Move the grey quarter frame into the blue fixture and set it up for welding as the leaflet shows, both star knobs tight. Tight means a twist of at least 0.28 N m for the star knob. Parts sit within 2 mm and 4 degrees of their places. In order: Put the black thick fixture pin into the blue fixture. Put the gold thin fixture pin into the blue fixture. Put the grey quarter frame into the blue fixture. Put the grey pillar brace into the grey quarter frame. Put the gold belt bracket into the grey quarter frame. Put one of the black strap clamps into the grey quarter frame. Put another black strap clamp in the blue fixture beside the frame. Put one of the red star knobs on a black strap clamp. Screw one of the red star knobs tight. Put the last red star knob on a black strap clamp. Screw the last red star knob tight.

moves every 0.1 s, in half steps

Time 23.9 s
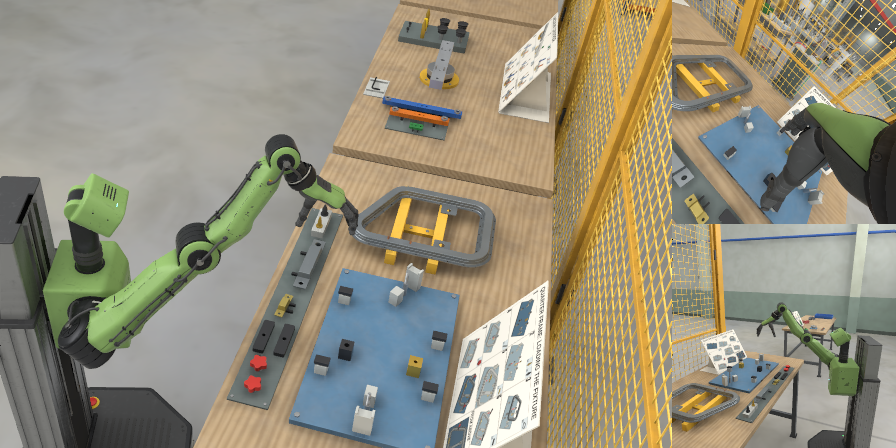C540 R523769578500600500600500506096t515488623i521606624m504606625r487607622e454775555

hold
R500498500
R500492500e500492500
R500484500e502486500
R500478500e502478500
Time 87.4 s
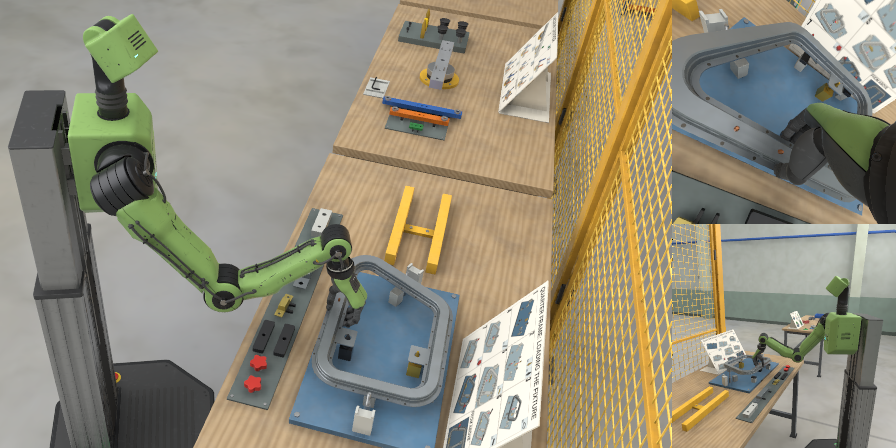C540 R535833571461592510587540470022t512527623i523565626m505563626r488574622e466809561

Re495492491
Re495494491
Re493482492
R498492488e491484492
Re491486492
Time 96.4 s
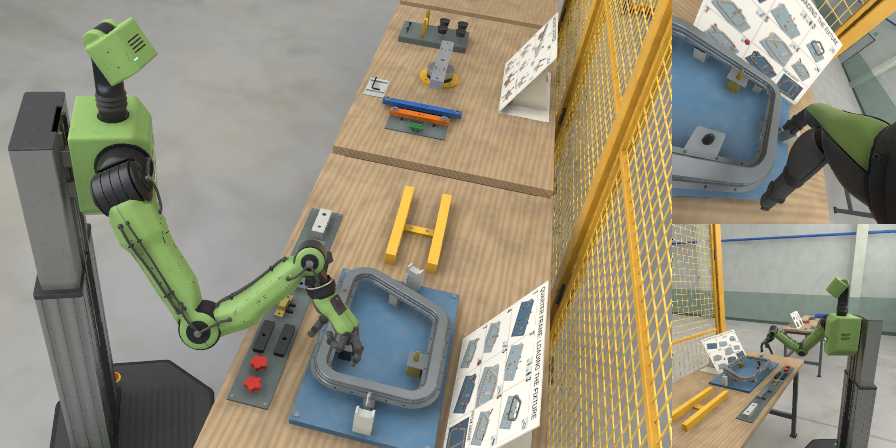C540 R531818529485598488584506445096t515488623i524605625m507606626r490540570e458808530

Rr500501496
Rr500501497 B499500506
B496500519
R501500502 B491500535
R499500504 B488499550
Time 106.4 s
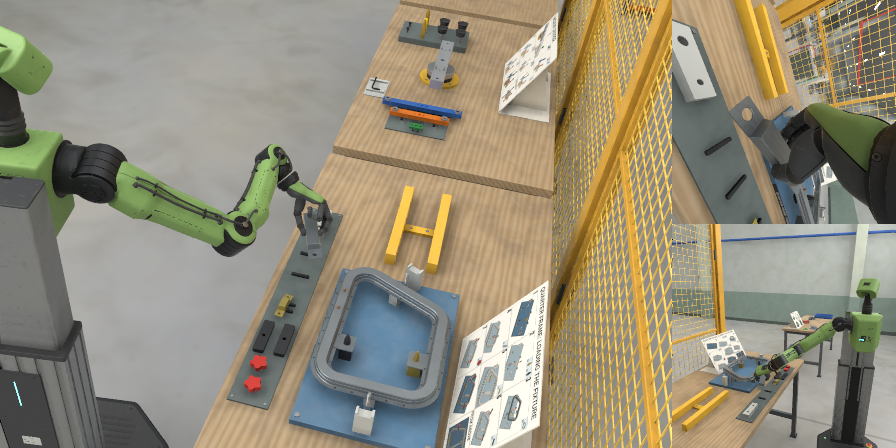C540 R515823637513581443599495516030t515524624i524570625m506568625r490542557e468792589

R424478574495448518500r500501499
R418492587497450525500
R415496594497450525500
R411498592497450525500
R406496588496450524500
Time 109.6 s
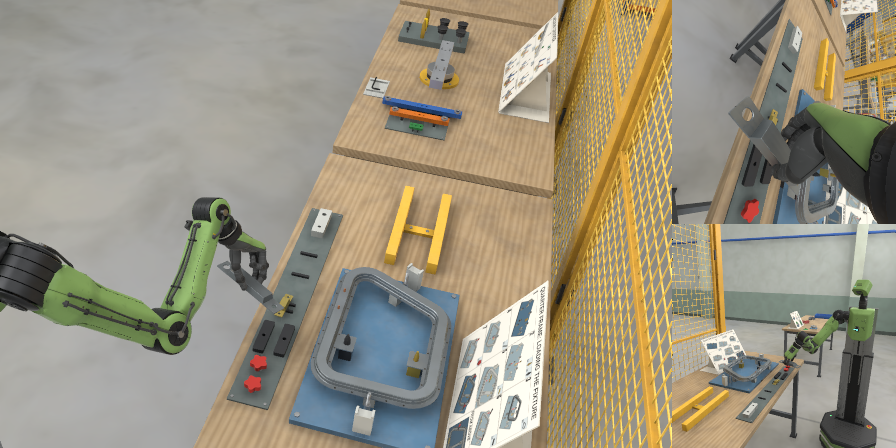C540 R480819572519585451564527572030t515525624i523570625m506568625r490543556e440805521

B441502474
B447502476
B455501480
B463501485
R500500506 B472501488
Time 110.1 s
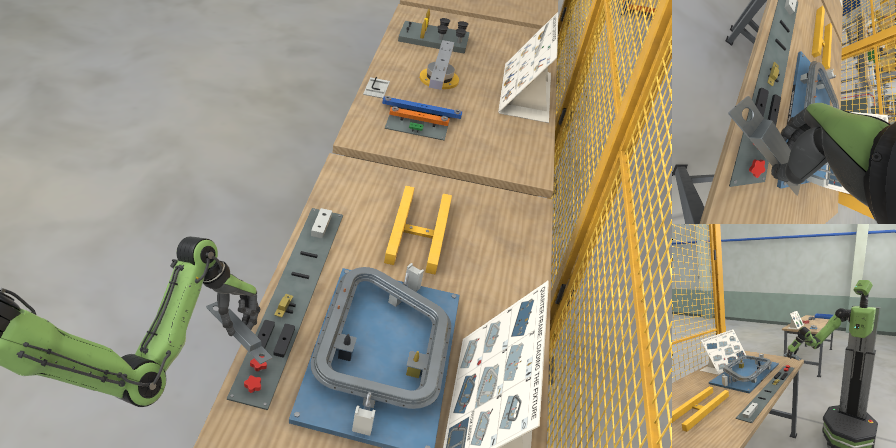C540 R477819540515585450569527567030t515525624i523570625m506568625r490543556e432805488

B481501492
B492500497
B502500496
B511500487
B519500474
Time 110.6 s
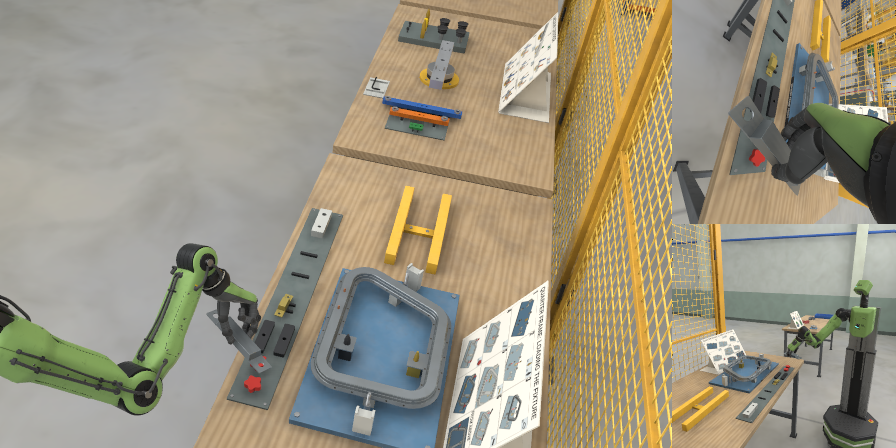C540 R479819533513585449571527565030t515525624i523570625m506568625r490543556e431805483

R501500498 B527499461
B535499450
B543498442
B549497435
R502500501 B554497427
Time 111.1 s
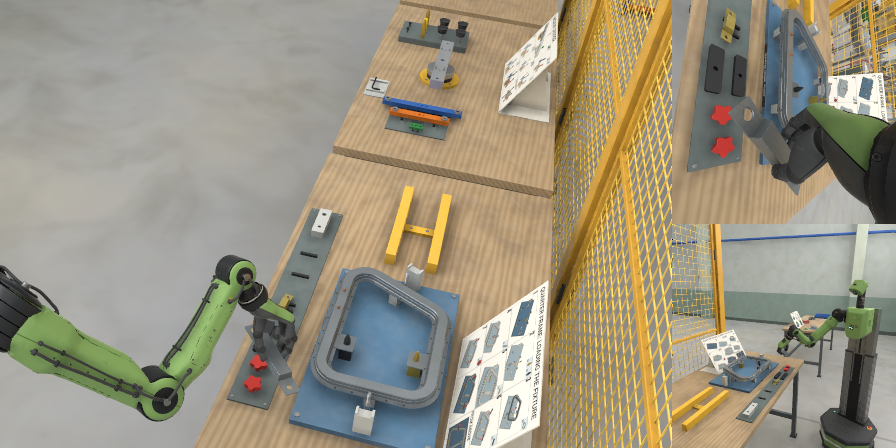C540 R501819520503585448583527549030t515525624i523570625m506568625r490543556e443805480

R503500499 B557496424
B559496420
B560495419
B561495419
B559495422
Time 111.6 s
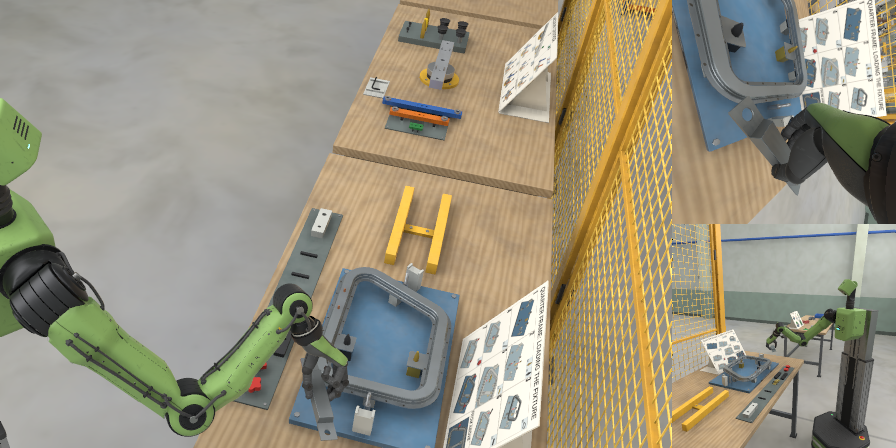C540 R527819494487585449593528523030t515525624i523570625m506568625r490543556e460805473

B556496427
B552496432
B547497438
B541497447
B534498457
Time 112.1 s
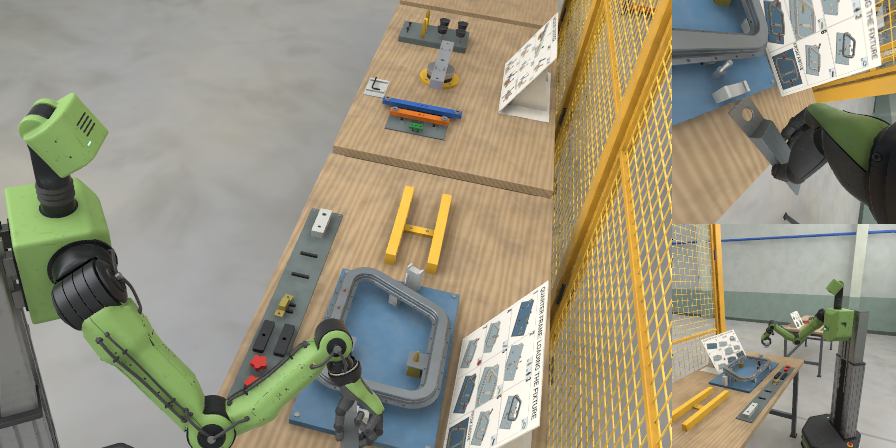C540 R542819468476585453596528500030t515525624i523570625m506568625r490543556e472805464

B526498467
B517499479
R496496500 B508499490
R496496502
hold
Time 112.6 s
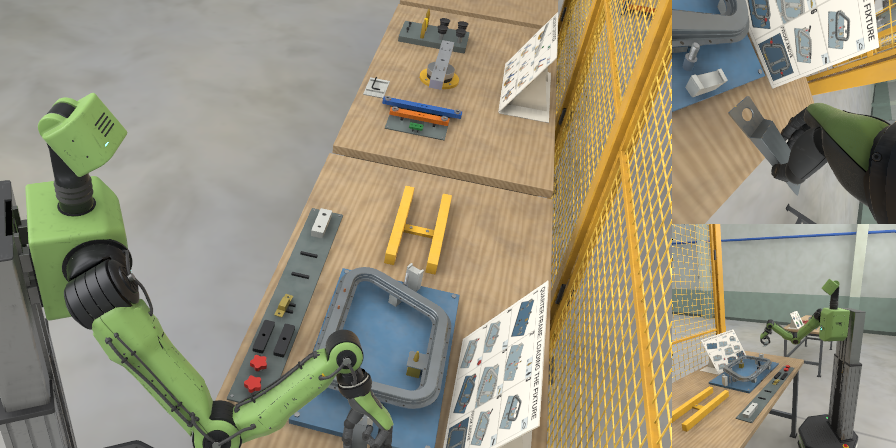C540 R544819463473585455596528496030t515525624i523570625m506568625r490543556e476805461

hold
hold
Rt502517496i499491498
hold
hold
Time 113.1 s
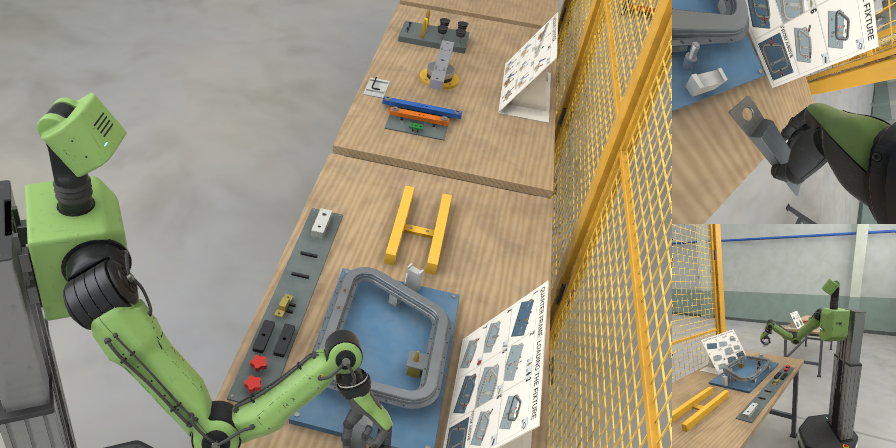C540 R544819463473585455596528495030t515524624i523570625m506568625r490543556e475805461

hold
hold
R505500522502490502500 B500500500
R510502547504478503500
R519500580505462505500
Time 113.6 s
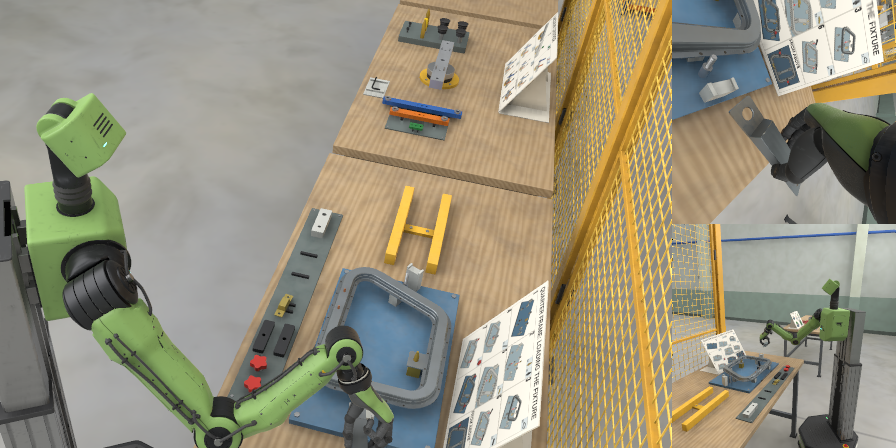C540 R546819469477586454595529506030t515524624i523570625m506568625r490543556e476806464

R524498606507448507500
R526498624507442505500
R525496628506440503500
R523496630504438499500
R523498630504438497500
